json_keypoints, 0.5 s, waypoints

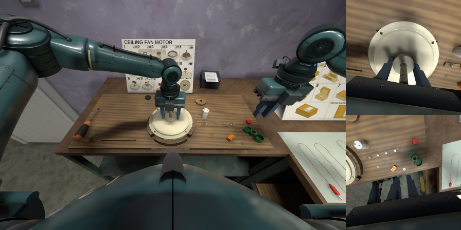R 372 -299 177, -1 0 -100, -2 -100 0, 19. L 446 10 82, 0 0 -100, -7 -100 0, 54. Base. Head 0 48. Camera 108 0 464, 67 0 -74, 0 -100 0
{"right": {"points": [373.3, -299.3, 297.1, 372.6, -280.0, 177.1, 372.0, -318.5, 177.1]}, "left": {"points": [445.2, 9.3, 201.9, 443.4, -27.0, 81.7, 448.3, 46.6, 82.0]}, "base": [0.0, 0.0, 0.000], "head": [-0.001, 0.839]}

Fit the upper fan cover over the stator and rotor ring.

{"right": {"points": [373.1, -299.3, 297.5, 372.6, -277.0, 177.5, 371.8, -321.5, 177.5]}, "left": {"points": [445.2, 9.2, 201.9, 443.0, -33.0, 81.7, 448.7, 52.6, 82.2]}, "base": [0.2, -0.2, 0.000], "head": [-0.002, 0.837]}
